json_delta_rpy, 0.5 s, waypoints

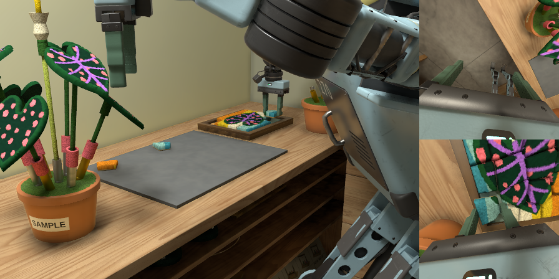R 116 -707 64, 1 0 -100, 75 -66 1, 49. L 512 304 373, 0 -1 -100, 0 -100 1, 110. Base. Camera 412 973 470, -3 -96 -29, -100 4 -2

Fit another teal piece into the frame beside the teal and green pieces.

{"right": {"position": {"x": 0.5, "y": -0.4, "z": -8.2}, "rotation": {"roll": -0.1, "pitch": 0.1, "yaw": 0.0}, "grip": 0.42}, "left": {"position": {"x": 0.3, "y": 0.1, "z": -1.2}, "rotation": {"roll": 0.3, "pitch": -0.2, "yaw": 0.0}}, "base": {"forward": -0.4, "left": -0.1, "turn_left": 0.0}}
